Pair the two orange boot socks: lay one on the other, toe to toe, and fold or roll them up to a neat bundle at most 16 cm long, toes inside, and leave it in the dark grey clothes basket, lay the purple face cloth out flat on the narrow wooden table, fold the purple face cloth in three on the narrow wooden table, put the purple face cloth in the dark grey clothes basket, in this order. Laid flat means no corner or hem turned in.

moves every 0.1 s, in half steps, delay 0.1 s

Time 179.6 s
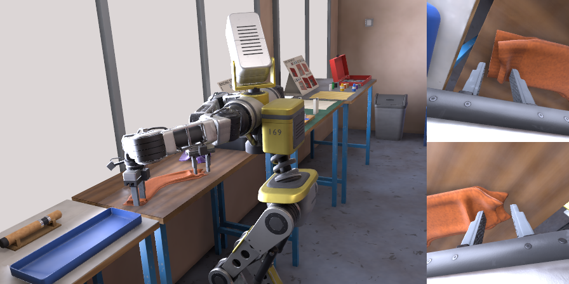C517 R480652646500600500594500535044e502594715 L426652582500600500523500597044e452582516

R512496504 L496494488
hold
hold
R502472506 L502474504500504500500
R504446510500500500503 L508448508498510500503
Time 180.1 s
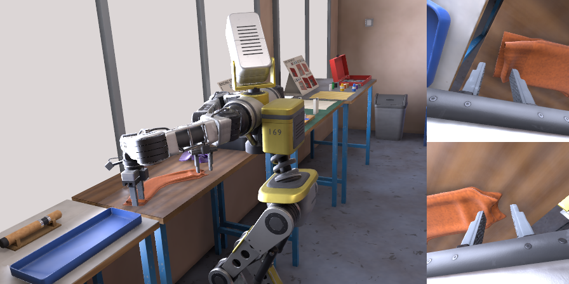C517 R482649647500600500594500535044e503593716 L425649581500600500524500597044e454582515

R505444520 L516450518498514502500
R507454528 L521470529500518502500
R511458540 L531480541500520502500e481480522
R515462550500502500500 L543482551498524502503e471480533
R518466561 L550482561498526502500e465482543
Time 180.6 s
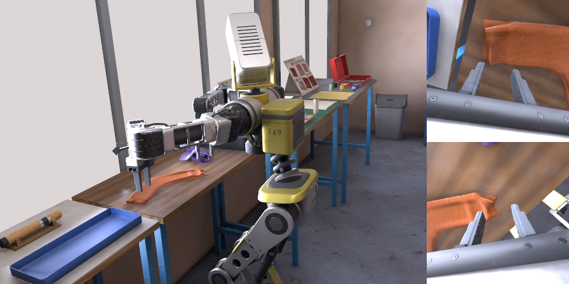C517 R485636656499600499594501534047e510586724 L433640590498600499541501591050e449578520

R518468567500502500504 L554486570498528502500e458480555
R518472569 L556488572498528502500
R518474569 L558490574498528502503
R518478569 L558496572498528502500
R518482567500500498503 L554498570500528502500
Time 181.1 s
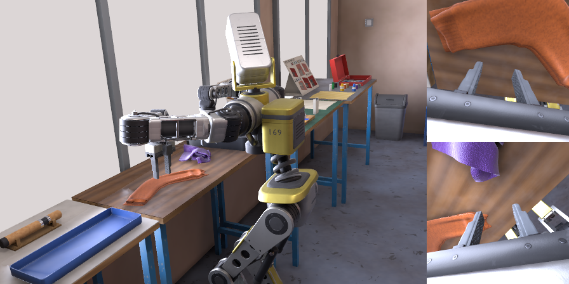C517 R490628674499600499594501533051e528583735 L448637609495600498563505578053e438573540

R518486565 L552500567500528502500e474484589
R518486563502502500500 L552504565498528500503e479484597
R518488565 L554506568498528502500
R518490569500502500503 L556510572498528502500
R518492569 L556512572498530502500
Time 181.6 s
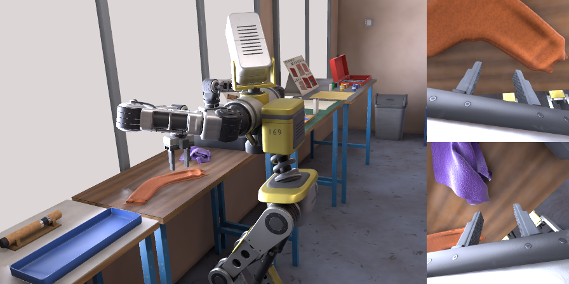C517 R494625692499600499595501532057e547582741 L463638628492600498581508558056e432570567

R518492567 L554514570498528502503
R516492562 L550514563498526502500
R514492558502502500503 L548512559498526500500
R515494550 L543510551498522500500
R511494540 L533508541498518502500e520498559
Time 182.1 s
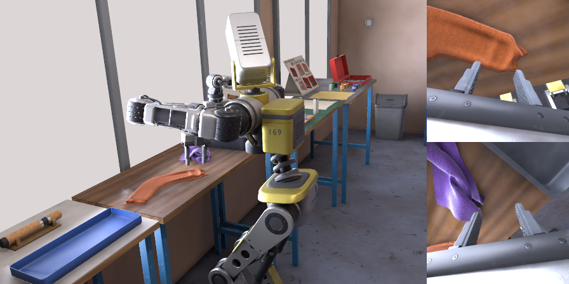C517 R499623709499600500595501531060e562582741 L476642644491600497593510536059e436572592

R505496524 L519506525
R502498508 L506502508
hold
hold
L498532500500500498500
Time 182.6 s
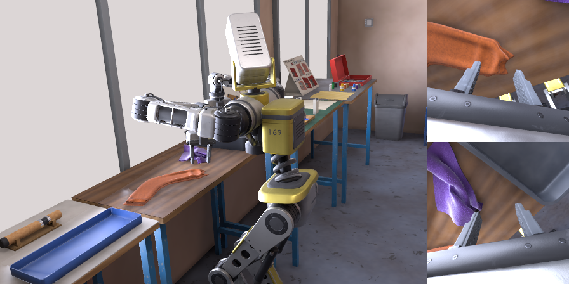C517 R500622712499600500595501531060e564583741 L478642647490599497594511533059e438571597

L498562500500498498500
L500556500
L500532500
L492516498
L486508496500500500487
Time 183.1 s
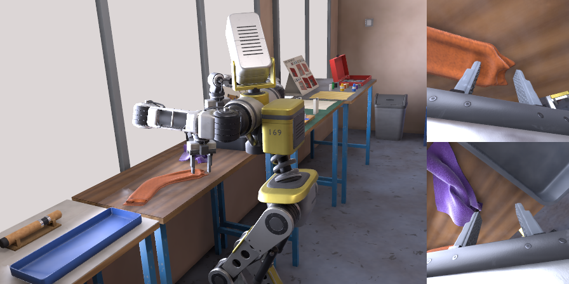C517 R500622712499600500595501531060e564583741 L478653647491599497594510533059e437577598

L482504494
L482504494500500502490
L480504493500500502490
L480504493500500502490
L480504493500500500490
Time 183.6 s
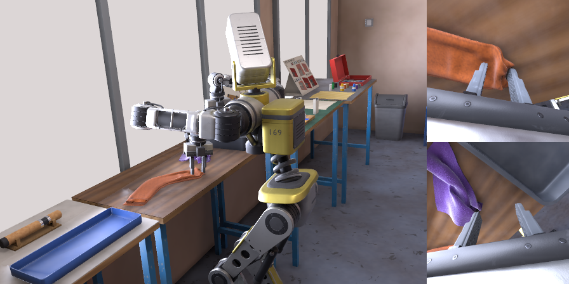C517 R500622712499600500595501531060e564583741 L474654646491600497594510533027e436578594

L484504494500500500490
L488506496498500500490
L494506498498500500492
L498506498500500500492
hold
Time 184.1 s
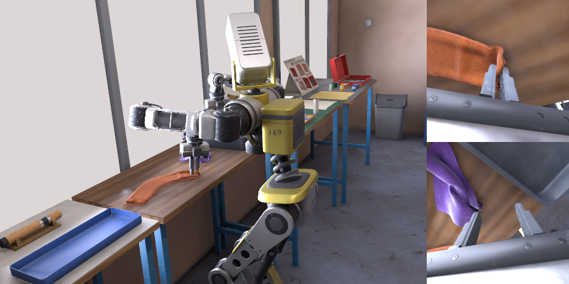C517 R500622712499600500595501531060e564583741 L471653645490599497594510533009e435577592

hold
hold
L488472488502490492500
L477436475504480484500
L467418469508474482495
L461420465508474482500
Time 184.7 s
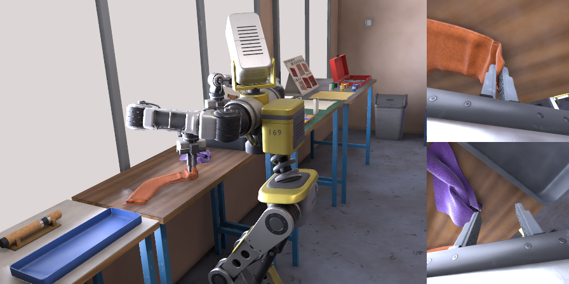C517 R500622712499600500595501531060e564583741 L468645642498600499591503542008e433573579

L451432457508474482500
L441444448510474482500
L434460440510474484500e513498384
L428474438510474484500
L426492436512474486500
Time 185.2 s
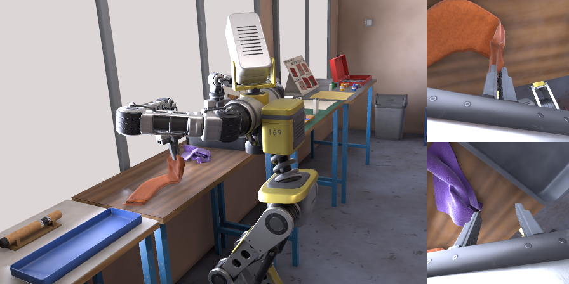C517 R500622712499600500595501531060e564582741 L454630630511599509578486560005e433571555

L426510434512474486500
L432522440512474488500
L439532446512474488500
L451540457514476488500
L461546467514478490500
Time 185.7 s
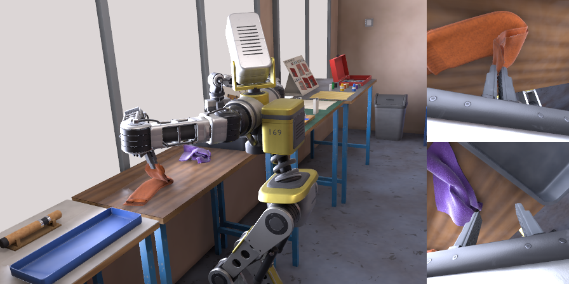C517 R500622712499600500595501531060e564582741 L434634612520594526557467575005e444581527

L469552475512478492500
L475554477510480492500
L480546481510484494500
L486532488508490496500
L492516494504494498500
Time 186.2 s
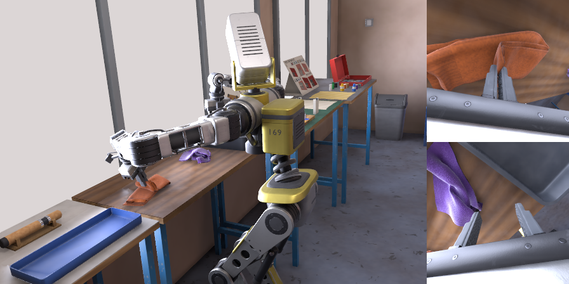C517 R500622712499600500595501531060e564582741 L427646606521590539542456579005e448585521

L496504494500498500525
L496498492
L496494490
L496494494
hold
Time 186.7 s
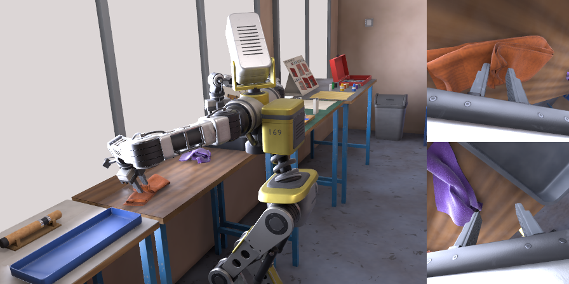C517 R500622712499600500595501531060e564582741 L426647604521589541540454580030e449586520

hold
hold
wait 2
L500474494498498500500e502486494
L498450488496496502507
L495456480488492504500
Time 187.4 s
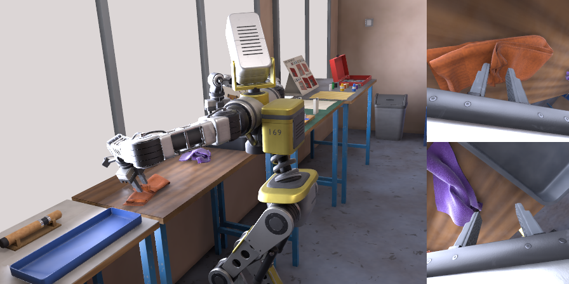C517 R500622712499600500595501531060e564582741 L425643603520589540539455580030e450583519

L491482468480488505511
L489494460476486507500
L487498454472484509503
L487506452474484509500
L489514454478484509505
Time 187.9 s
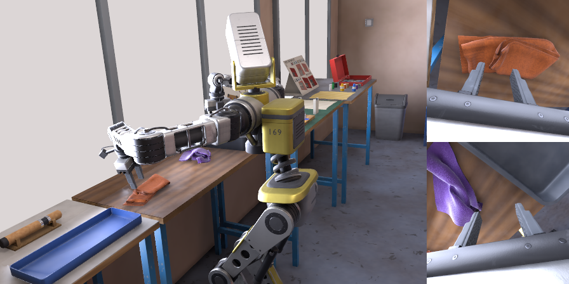C517 R500622712499600500595501531060e564582741 L423639593510597523531475592046e452582517

L491518460482486508500
L493516468484490506500
L497510480
L498504492498498502500
hold
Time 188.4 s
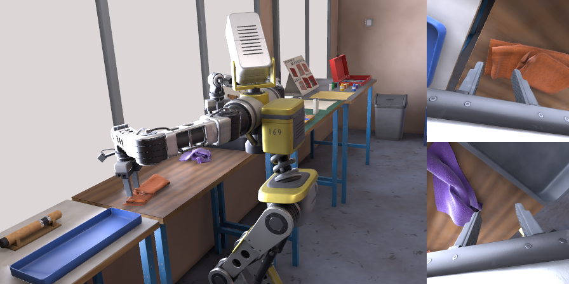C517 R500622712499600500595501531060e564582741 L421643585503599511523489597051e454582515

hold
L500532500498500500500
L502560498
L502556498
L500534500
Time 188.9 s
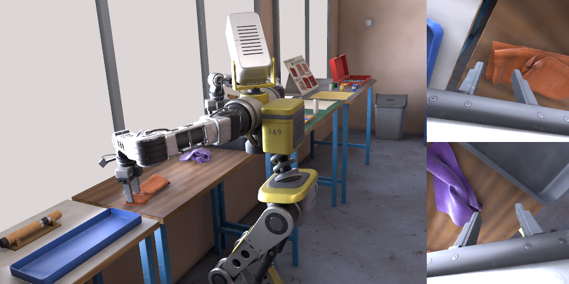C517 R500622712499600500595501531060e564582741 L421651584503599510522490597051e453584516

L500516506
L502504512500500500488
L504504516
L504504516502502500487
L506504516
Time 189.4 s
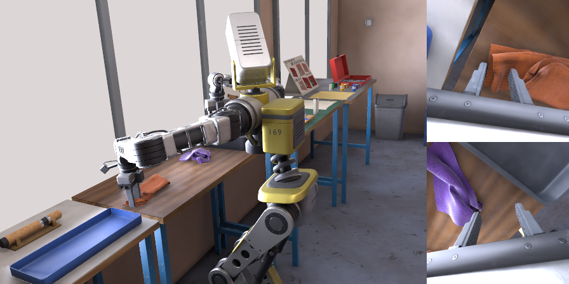C517 R500622712499600500595501531060e564582741 L421653586503600509522491597039e451584517

L504504514500500500489
L504504514
L504506512500500500492e490494510
L504506508500500500492
L502508504
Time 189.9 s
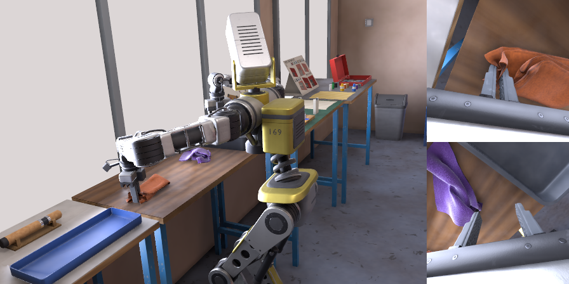C517 R500622712499600500595501531060e564582741 L422653590502599510523490597008e449584520

hold
hold
hold
L506480512492502500500
L509454524484502502500
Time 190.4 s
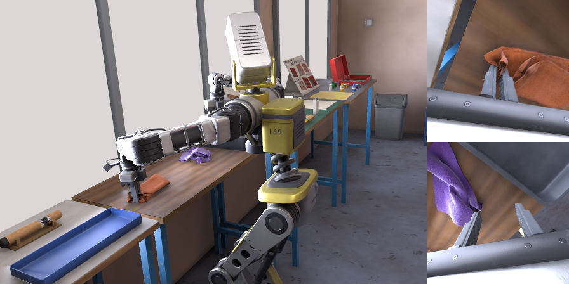C517 R500622711499600500595501531060e564582741 L423652591502600508523492597007e448583521

L511440534480502505500
L513438536480504505500
L515446546480504505500
L518454557480502505500
L522466563480502505500e464468591
